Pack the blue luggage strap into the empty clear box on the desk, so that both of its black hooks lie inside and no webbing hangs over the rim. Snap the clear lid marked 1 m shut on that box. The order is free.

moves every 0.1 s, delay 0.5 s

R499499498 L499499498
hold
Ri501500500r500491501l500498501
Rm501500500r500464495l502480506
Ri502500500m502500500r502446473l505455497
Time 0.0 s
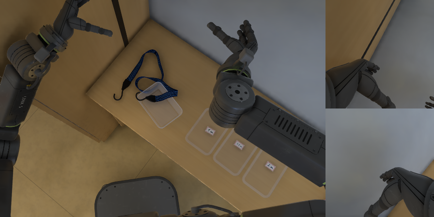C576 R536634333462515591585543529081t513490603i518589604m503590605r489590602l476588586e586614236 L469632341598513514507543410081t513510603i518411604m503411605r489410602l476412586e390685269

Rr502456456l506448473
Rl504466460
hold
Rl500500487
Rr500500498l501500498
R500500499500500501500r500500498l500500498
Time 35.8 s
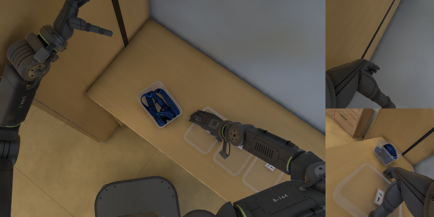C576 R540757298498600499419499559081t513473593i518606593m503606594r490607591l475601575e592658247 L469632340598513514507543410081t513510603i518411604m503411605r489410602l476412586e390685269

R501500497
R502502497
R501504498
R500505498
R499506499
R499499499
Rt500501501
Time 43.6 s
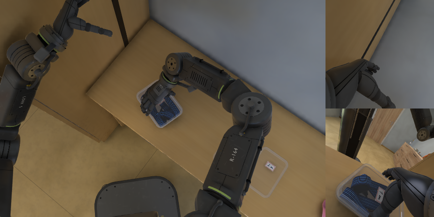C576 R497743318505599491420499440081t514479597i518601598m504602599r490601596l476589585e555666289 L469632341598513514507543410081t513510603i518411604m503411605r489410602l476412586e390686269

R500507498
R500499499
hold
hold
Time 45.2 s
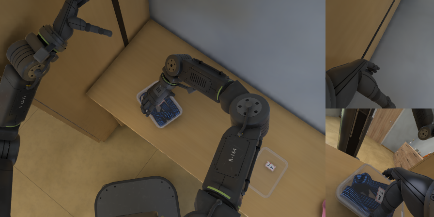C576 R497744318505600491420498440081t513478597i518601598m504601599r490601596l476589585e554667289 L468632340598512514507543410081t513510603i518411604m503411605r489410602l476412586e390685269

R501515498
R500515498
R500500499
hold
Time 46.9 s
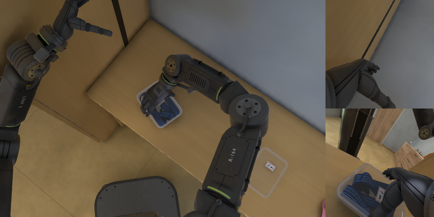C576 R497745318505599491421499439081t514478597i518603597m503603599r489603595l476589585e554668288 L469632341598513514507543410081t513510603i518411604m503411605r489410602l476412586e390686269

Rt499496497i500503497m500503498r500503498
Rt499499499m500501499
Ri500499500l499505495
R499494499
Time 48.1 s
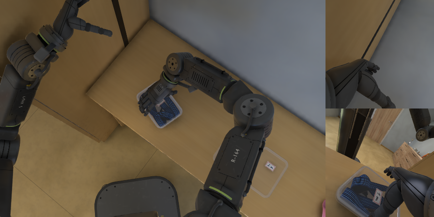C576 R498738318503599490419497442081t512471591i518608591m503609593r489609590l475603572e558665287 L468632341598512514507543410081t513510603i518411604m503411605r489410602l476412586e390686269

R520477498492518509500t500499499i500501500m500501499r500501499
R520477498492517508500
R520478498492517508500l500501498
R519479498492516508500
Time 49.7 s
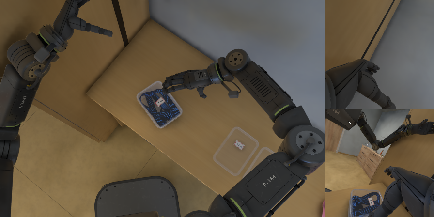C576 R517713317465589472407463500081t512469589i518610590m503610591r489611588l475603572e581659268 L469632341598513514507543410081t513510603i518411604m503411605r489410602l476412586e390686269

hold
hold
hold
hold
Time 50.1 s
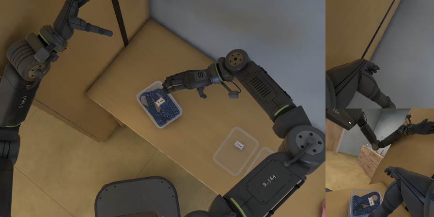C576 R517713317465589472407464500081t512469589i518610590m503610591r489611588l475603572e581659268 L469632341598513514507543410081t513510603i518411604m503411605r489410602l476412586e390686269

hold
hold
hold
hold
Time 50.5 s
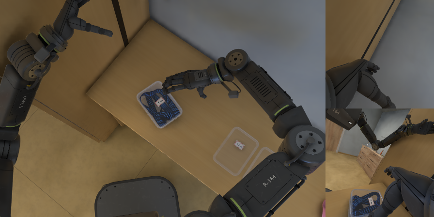C576 R517713317465589472407464500081t512469589i518610590m503610591r489611588l475603572e581659268 L469632341598513514507543410081t513510603i518411604m503411605r489410602l476412586e390686269

done
